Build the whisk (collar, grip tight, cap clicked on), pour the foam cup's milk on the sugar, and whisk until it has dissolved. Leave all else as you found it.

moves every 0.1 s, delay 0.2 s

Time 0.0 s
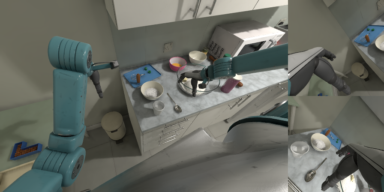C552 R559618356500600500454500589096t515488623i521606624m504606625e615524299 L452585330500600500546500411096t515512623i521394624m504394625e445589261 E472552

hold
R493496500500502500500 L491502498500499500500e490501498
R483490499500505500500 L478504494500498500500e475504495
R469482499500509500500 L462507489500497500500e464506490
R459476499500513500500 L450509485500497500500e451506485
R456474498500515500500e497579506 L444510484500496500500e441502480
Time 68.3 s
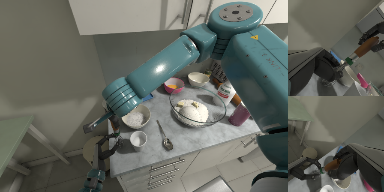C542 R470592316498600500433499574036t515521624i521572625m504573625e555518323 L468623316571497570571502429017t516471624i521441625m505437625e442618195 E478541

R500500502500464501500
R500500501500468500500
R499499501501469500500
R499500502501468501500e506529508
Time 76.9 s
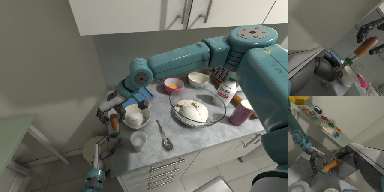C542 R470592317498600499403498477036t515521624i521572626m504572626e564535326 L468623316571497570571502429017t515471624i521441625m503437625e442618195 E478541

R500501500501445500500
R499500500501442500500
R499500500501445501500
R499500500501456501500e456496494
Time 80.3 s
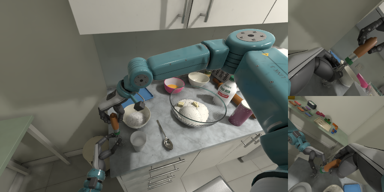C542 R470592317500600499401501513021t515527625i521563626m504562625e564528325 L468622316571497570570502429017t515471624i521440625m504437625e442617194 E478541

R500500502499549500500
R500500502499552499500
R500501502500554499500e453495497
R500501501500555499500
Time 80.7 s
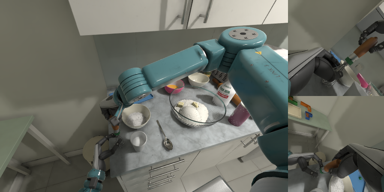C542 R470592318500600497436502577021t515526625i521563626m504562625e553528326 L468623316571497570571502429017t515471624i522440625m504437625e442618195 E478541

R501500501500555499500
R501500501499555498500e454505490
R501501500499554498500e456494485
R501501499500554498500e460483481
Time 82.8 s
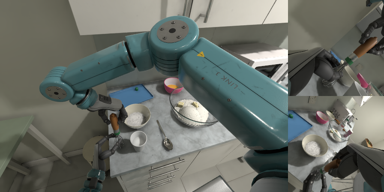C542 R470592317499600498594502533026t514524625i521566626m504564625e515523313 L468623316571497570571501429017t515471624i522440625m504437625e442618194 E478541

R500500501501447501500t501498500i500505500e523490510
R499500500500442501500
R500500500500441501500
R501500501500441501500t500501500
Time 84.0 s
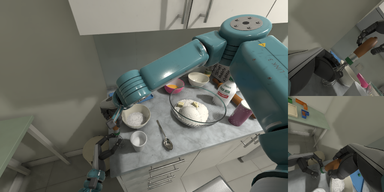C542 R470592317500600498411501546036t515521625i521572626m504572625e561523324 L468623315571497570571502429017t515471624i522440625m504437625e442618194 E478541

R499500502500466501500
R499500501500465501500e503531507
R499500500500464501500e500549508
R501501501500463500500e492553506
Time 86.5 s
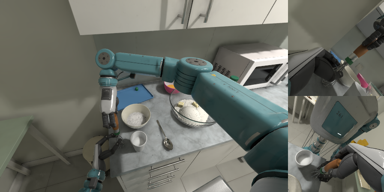C542 R470592317499600497495497400024t515524624i521564626m504562626e535547325 L468623316571497571571501429017t515471624i522440625m504437625e442618194 E478541

R500500500500506500500i499490497m501496498
R500500500500518499500i499489497e518498504
R500500500500532499500
R500500501500544499500t503515496i499489496
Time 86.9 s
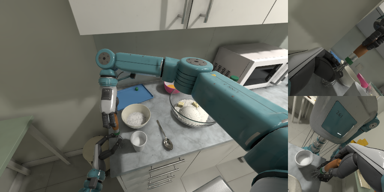C542 R470592317499600498489498401022t514526624i521564626m504563625e539546325 L468623316571497571571501429017t515471624i522440625m504437625e442618194 E478541

R500500501500552499500t503517495i499487496m500495498e550495504
R500500501500554499500t503519495i499486496m500494498
R500500500500552500500e540482499
R499500500500548500500e528475498
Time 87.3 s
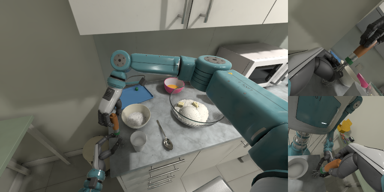C542 R470592317500600499431499428022t514527624i521564626m504563625e556544327 L468623316571497570570501429017t515471624i522440625m504437625e442618195 E478541

R499500500500544500500
R500500501499541500500
R500501500499539500500e504488498 Le501499500
R500501500500540499500e497508501
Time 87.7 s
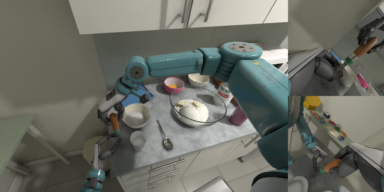C542 R470591317500600499401500487021t514527624i521563626m504562625e565533326 L468622315571497570570501429017t515471624i522440625m504437625e442618194 E478541

R499501500500545499500e488516503
R499501502500551499500
R499501502500554499500
R499501501500555499500
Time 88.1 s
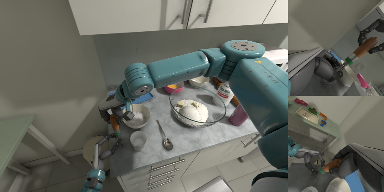C542 R470592317500600498411501546021t514527624i521563626m504562625e560537327 L468623316571497570570502429017t515471624i522440625m504437625e442618195 E478541

R499501501500555499500t504519494i499486495e449490496
R500501501500555499500e447489492
R500501501500555498500e447484487
R500500500500555498500e450474482 Le500500501
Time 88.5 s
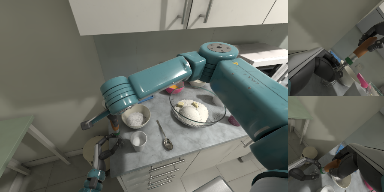C542 R470592318499600498470502595021t514527624i521563626m504562625e541535326 L468623316571497570571502429017t515471624i522440625m504437625e442618195 E478541

R501500500500555498500e453469477
R501500500500555498500e459474476
R500500501500554498500
R500500501500552499500
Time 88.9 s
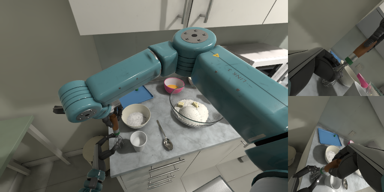C542 R470593318500600497556502583021t515527624i521563626m504562625e522524317 L468623316571497570571501429017t515471624i522440625m504437625e442618195 E478541

R501500500500543499500
R501500500500531499500e486497491
R500500500500517500500e491487491
hold
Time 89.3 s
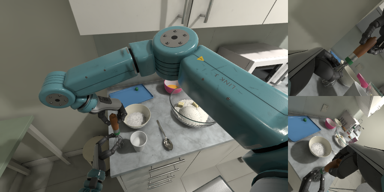C542 R470592317500600497594501534021t515527624i521563626m504562625e514527313 L468623315571497570571501429017t515471624i522440625m504437625e442618194 E478541

hold
hold
hold
Rt503514497i500489497m500496499
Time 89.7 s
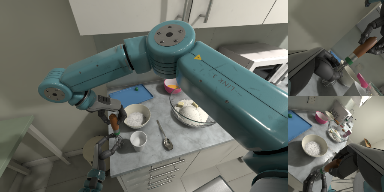C542 R470592318500600497596501529021t515527624i521563626m504562625e514524312 L468623316571497570571501429017t515471624i522440625m504437625e442618194 E478541

R500500500t501505499i500496499m500499499
Rt500499500i500501500m500501500
Rt500499500m500502500
Rt500498500i499502500m500502500
Rt500498500i500502500m500503500
Rt500495500i500507500m500507500
Rt500495500i500507499m500507500
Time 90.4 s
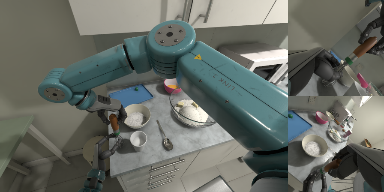C542 R470592317499600497596501529027t515524624i521566626m504565625e514524312 L468623316571497570571501429017t515471624i522440625m504437625e442618195 E478541

Rt500498500m500506500
hold
hold
Ri500499500
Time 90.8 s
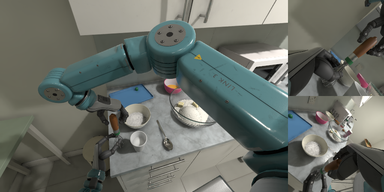C542 R470592317499600497596501529037t515520624i521573625m504572625e514524312 L468623316571497570571501429017t515471624i522440625m504437625e442618194 E478541

R500500500500498500500i500499500
R500500500500486500500e505505505
R500500500500471501500e513513512
R499500500500456502500e519499511 Li498518493m501510496
R499500500500446502500
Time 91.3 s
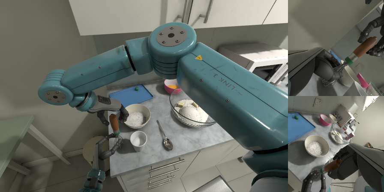C542 R470593317499600497583502555037t515521624i521572625m504573625e516526315 L468623316571497570571501429017t515471624i522440625m504437625e442617195 E478541

R500499500501442502500e530480509
R501500500500441501500
R501500501500441501500
R500500500500441502500
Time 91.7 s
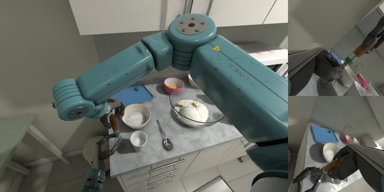C542 R470592317499600497525503597037t515521624i521572625m504573625e528520319 L468623316571497570571501429017t515471624i520441625m505437625e442618195 E478541

R500500500500441502500
R500500500500442502500e555505509
R501501500500444502500
R501500500500447502500
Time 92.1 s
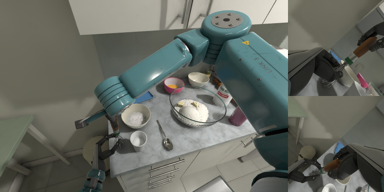C542 R470592317500600497443502582037t515521624i521572625m504573625e550521324 L468623315571497570570501429017t515471624i520441625m505437625e442618194 E478541

R500501501500453501500e529504500
R499500502500460501500
R499500502500465501500
R499500502500465502500
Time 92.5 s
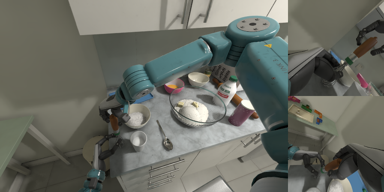C542 R470592317500600498402501520037t515521624i521572625m504573625e563523324 L468623315571497570571501429017t515471624i520441625m505437625e442618194 E478541

R499500501500464502500e504535507 Le500500501
R500500501500463501500e498551508
R501501500500460501500e489553506
R501501500501452501500
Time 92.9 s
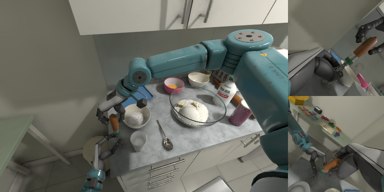C542 R470592317499600497403499476037t515521624i521572625m504573625e564536326 L468623315571497570571501429017t515471624i520441625m505437625e442618194 E478541

R500501500501445501500
R499500500501441502500
R499500500500443502500
R500500500501453501500e454496493
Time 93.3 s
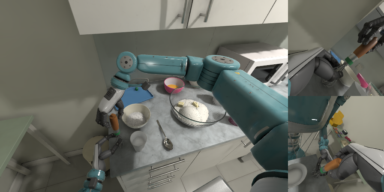C542 R470592317499600497446497416037t515521624i521572625m504573625e550547327 L468622315571497571571501429017t515471624i520441625m505438625e442618194 E478541

R500500500501466500500
R500500501501482500500
hold
hold
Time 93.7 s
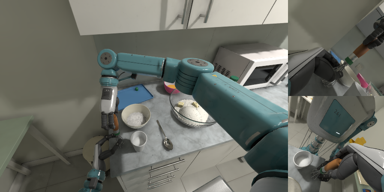C542 R470592317499600496495496400037t515521624i521572625m504573625e535547325 L468623316571497571571501429017t515471624i520441625m505438625e442618195 E478541

hold
Rm500499500
Rt500505500i500496500m500495500
hold
Ri500496500m500495500
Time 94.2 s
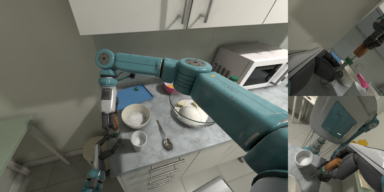C542 R470592317499600497495497400035t515521624i521571625m504571625e535547324 L468623316571497570571501429017t515471624i520441625m505438625e442618195 E478541

Rt500504500i500496500m500495500
Rt500504500i500496500m500495500
Rt500504500i500501500m500495500
Rt500499500i500501500m500497500
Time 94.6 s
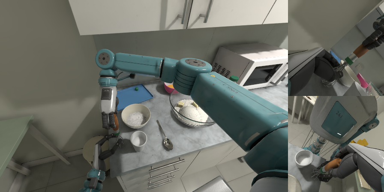C542 R470592317499600497495497400025t515526624i521567625m504565626e535547324 L468623316571497570571501429017t515471624i520440625m505438625e442618195 E478541

Rt501507499i500495499m500498499
Rt501513497i500490498m501496498
Rt501511497i500493498m500497498
R500500500500508500500t501512497i499493498m500496498
